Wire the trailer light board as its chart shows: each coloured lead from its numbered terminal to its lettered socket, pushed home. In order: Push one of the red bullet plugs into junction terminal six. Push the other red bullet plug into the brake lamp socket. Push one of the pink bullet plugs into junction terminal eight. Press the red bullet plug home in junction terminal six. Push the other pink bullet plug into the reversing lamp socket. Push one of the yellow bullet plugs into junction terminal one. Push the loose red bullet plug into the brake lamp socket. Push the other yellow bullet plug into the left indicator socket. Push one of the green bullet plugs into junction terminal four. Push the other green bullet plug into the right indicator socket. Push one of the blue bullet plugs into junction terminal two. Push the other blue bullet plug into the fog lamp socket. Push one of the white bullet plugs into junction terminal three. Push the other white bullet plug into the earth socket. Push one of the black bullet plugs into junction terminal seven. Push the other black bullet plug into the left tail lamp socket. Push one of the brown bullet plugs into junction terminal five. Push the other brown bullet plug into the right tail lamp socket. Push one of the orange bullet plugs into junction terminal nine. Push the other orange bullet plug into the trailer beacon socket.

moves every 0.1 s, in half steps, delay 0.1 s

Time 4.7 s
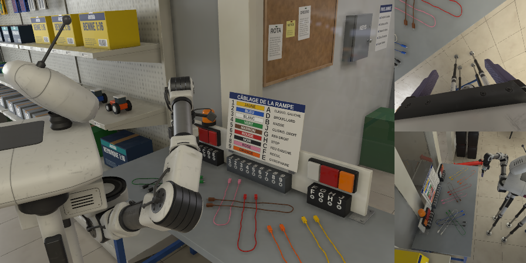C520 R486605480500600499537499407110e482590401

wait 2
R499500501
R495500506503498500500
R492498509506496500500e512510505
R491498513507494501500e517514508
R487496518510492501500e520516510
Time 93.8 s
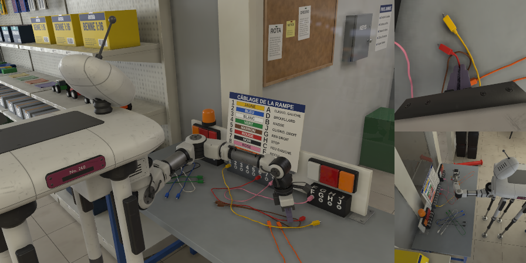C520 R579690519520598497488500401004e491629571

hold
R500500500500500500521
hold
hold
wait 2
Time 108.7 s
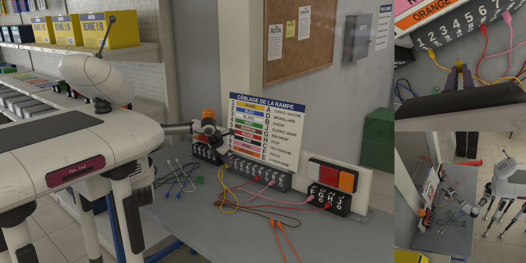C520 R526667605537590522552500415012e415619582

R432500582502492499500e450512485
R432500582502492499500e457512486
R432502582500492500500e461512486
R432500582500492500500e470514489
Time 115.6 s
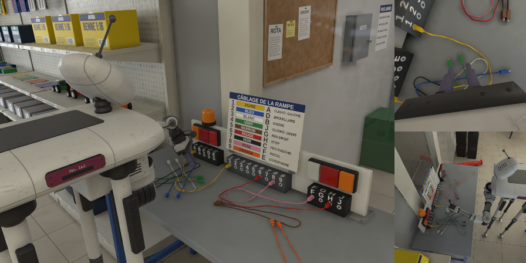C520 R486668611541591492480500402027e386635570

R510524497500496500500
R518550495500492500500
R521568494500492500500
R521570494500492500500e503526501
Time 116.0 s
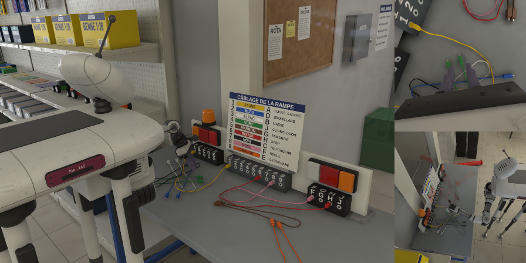C520 R488675611542591493484500401027e387638570

R521566494500492500500
R519558493500492500500
R512546496
R506536499
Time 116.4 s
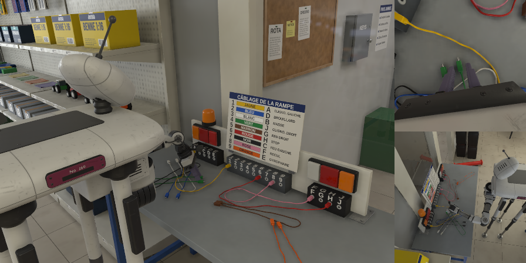C520 R492688610542591495489500401027e388644571

R503526501
R502518499
hold
R500504500
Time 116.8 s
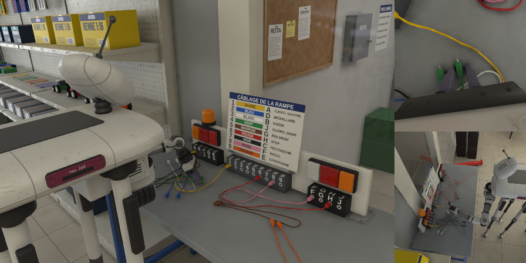C520 R493692610542591495489500401027e388647571

hold
R500504500500500500473
hold
hold
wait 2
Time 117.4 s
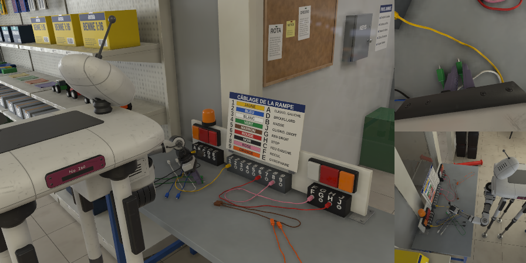C520 R493692610542591496489500401012e388647570

hold
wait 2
R500468500e499476503
R501432502e500462504
R501402502e504450507
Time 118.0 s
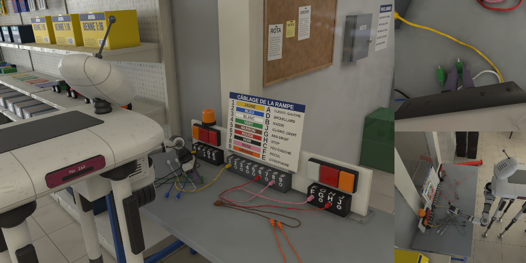C520 R493691610542591495489500401012e388646571

R504396500500496500500e509448509
R522404495500486500500
R548420489500474500500e526438516
R575452480499458498500
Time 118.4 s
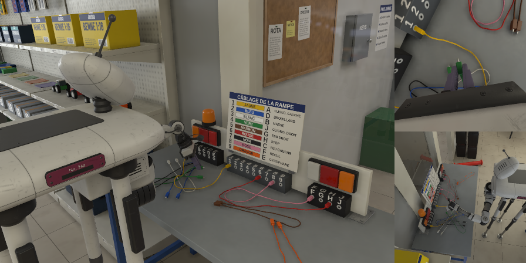C520 R496669609542591498495500400012e391632573

R593478475501446497500
R601496473501442497500
R604500474501442497500e585444531
R602504475501442497500
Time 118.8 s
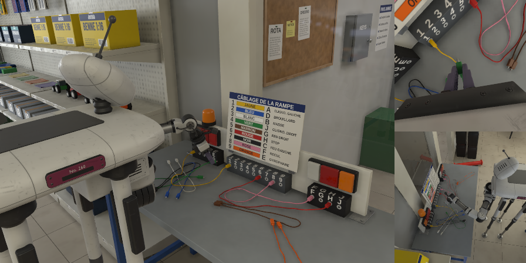C520 R512664605541590512527500404012e400625578

R599510479502444499500
R588528489502454499500
R575546502502466499500e588498518
R554560513499480498500e565518514
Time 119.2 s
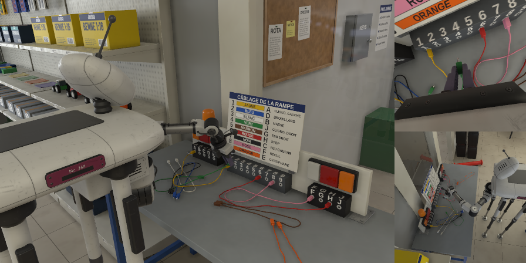C520 R534668601534590528562500422012e425617584

R537562519e541528510
R526560520e527532509
R520552517502500499500
R512530510
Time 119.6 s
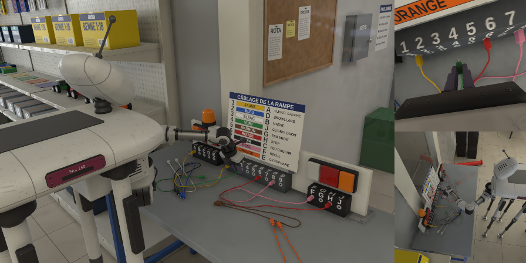C520 R541679604533590529567499426012e431621586

R503512505
hold
R500500500
hold
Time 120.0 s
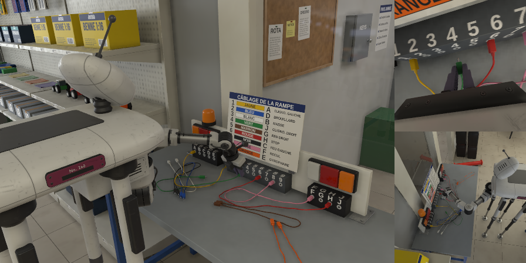C520 R542683606533590530567500426012e433623586

hold
hold
R511502508
R522506513
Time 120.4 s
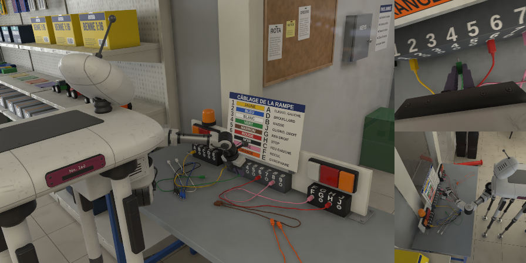C520 R543683605533590530567500426012e433623586

R522506513
R515502512
R510500511
R512500510
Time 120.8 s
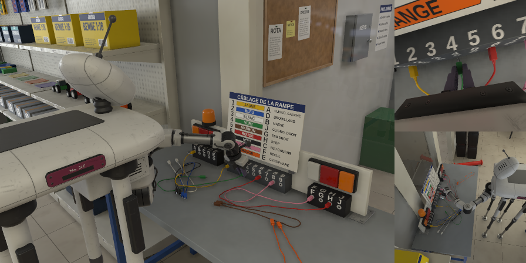C520 R546684608533590530567500426012e437625587

R512500510
R513500512
R515500512
R515500512
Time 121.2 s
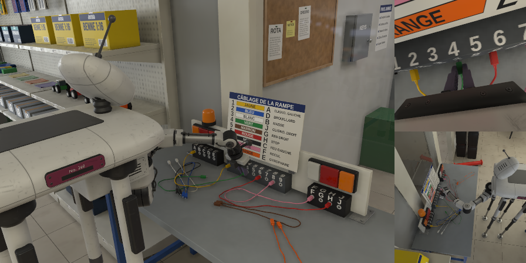C520 R548684610532590529567500426012e439625587

R514500511
hold
R508500507
hold
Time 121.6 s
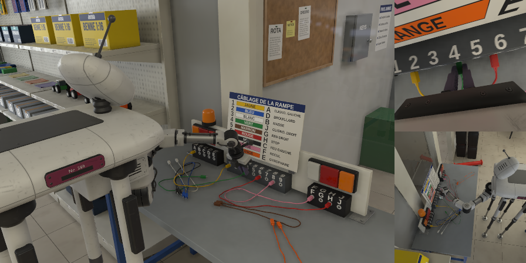C520 R549684611532590529567500426012e440626587

hold
R505500504e497494499
R500500500
R499500498
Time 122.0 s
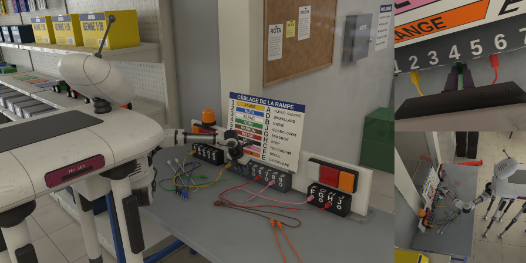C520 R549684611532590529567500426012e440625587

hold
hold
hold
hold
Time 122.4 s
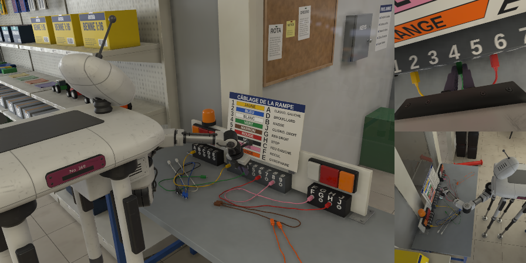C520 R549684611533590530567500426012e439625587

hold
R499500498500502500512
hold
hold
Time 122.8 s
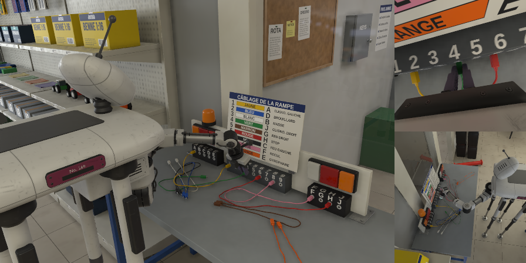C520 R549684611533589530567500426012e439625587

hold
hold
hold
R495490498
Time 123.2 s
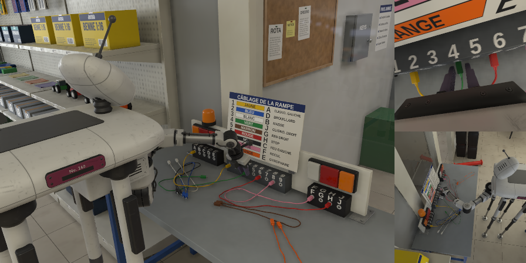C520 R549684610533589530567500425024e439625587

R486462489
R476432479e474458493
R468410472
R456410475500504500500
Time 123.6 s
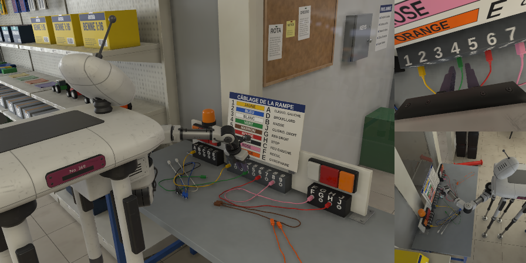C520 R544672606533589530567500425024e434618586

R435432491498518501500
R414460512498534501500
R401490530498548501500e393528483
R395508540498556501503e395544479
